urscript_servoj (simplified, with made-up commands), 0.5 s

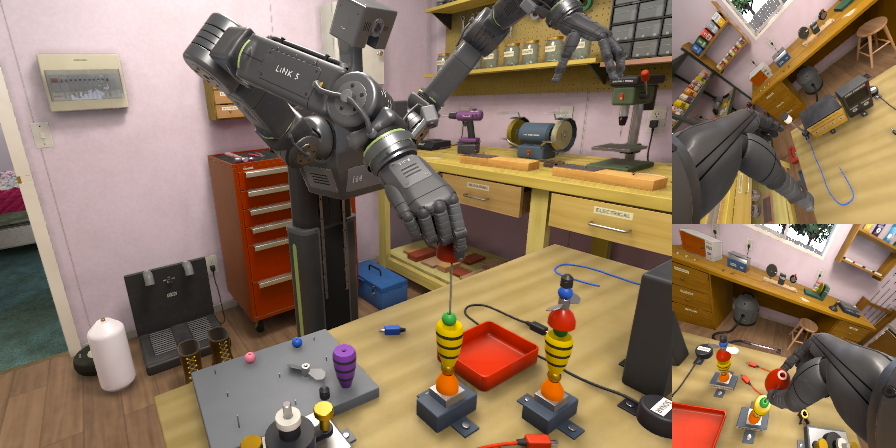R joints -30 133 14 93 107 -30 61, 602 -375 241, 16 30 -94, 89 -46 1, 16, tips 12 19 104, 12 58 105, 6 37 53, -9 35 47, -18 35 42. L joints 149 27 -125 85 113 -69 47, 553 133 426, 0 0 -100, -100 0 0, 81, tips 13 10 103, 18 -89 104, 3 -90 105, -11 -90 102, -24 -88 86. Torso joints 699. Base. Camera 852 -763 419, -72 62 -31, 66 75 -5
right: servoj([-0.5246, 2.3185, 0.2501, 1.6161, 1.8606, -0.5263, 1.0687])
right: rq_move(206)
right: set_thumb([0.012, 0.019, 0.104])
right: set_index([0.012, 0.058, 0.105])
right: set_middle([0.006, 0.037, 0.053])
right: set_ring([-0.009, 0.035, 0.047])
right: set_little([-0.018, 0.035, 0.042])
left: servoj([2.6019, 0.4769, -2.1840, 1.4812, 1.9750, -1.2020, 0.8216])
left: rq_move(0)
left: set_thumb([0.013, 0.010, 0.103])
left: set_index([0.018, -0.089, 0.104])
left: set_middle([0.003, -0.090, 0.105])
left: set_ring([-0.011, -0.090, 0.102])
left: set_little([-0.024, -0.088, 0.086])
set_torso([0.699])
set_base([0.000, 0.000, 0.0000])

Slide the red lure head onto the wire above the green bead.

right: servoj([-0.5569, 2.3233, 0.2337, 1.6209, 1.8297, -0.4807, 1.1010])
right: rq_move(255)
right: set_thumb([0.014, 0.030, 0.101])
right: set_index([0.014, 0.046, 0.102])
set_base([0.000, 0.000, -0.0001])
